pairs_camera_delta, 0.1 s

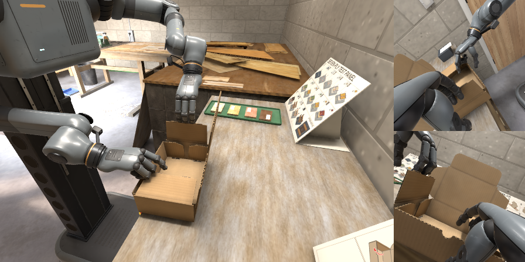R -132 118 545, 49 62 61, 87 -27 -42, 44, tips 17 5 124, 27 87 125, 6 44 74, -13 40 66. L -41 -55 650, 0 83 56, 16 -55 82, 39, tips 17 -18 124, 26 -74 125, 6 -74 124, -15 -75 121. Base. Camera 454, 0 -85 -53

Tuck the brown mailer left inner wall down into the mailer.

R: position x=+0 y=+0 z=+0 rotation rx=+0.1 ry=+0.0 rz=+0.0 grip=-1 thumb thumb_x=+0 thumb_y=+0 thumb_z=+0 index index_x=+0 index_y=+0 index_z=+0 middle middle_x=+0 middle_y=+0 middle_z=+1 ring ring_x=+0 ring_y=+0 ring_z=+0 | L: position x=-3 y=+14 z=-17 rotation rx=+2.4 ry=+0.3 rz=-0.5 grip=+1 thumb thumb_x=+0 thumb_y=+0 thumb_z=+0 index index_x=+0 index_y=+0 index_z=+0 middle middle_x=+0 middle_y=+0 middle_z=+1 ring ring_x=+0 ring_y=+0 ring_z=+0 | base forward=+0 left=+0 turn_left=+0.0
